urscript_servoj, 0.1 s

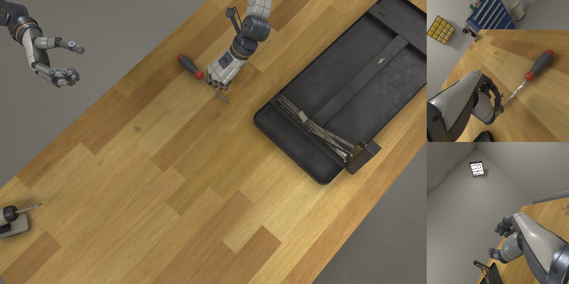R joints 57 53 -54 129 -159 33 -36, 466 -1 396, 22 98 0, 98 -22 0, 40, tips 15 19 124, 21 74 125, 4 75 126, -12 75 122, -28 77 109. L joints 5 86 -25 100 -64 48 110, 373 327 80, 8 4 -100, -45 89 0, 0, tips 17 -38 106, 19 -52 108, 6 -45 64, -10 -42 57, -22 -41 52. Torso joints 688. Camera 956 315 1205, -33 -2 -94, 4 100 -3
servoj([0.9863, 0.9264, -0.9344, 2.2579, -2.7777, 0.5758, -0.6249]) # right
rq_move(148) # right
set_thumb([0.015, 0.019, 0.124]) # right
set_index([0.021, 0.074, 0.125]) # right
set_middle([0.004, 0.075, 0.126]) # right
set_ring([-0.012, 0.075, 0.122]) # right
set_little([-0.028, 0.077, 0.109]) # right
servoj([0.0932, 1.4985, -0.4409, 1.7517, -1.1135, 0.8355, 1.9169]) # left
rq_move(255) # left
set_thumb([0.017, -0.038, 0.106]) # left
set_index([0.019, -0.052, 0.108]) # left
set_middle([0.006, -0.045, 0.064]) # left
set_ring([-0.010, -0.042, 0.057]) # left
set_little([-0.022, -0.041, 0.052]) # left
set_torso([0.688])

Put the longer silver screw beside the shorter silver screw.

servoj([0.9870, 0.9253, -0.9348, 2.2576, -2.7777, 0.5774, -0.6252]) # right
set_middle([0.003, 0.074, 0.125]) # right
servoj([-0.0254, 1.6665, -0.5554, 1.6985, -0.6618, 0.6486, 1.6131]) # left
set_thumb([0.018, -0.041, 0.105]) # left
set_index([0.020, -0.048, 0.106]) # left
set_ring([-0.010, -0.041, 0.058]) # left
set_little([-0.021, -0.041, 0.053]) # left
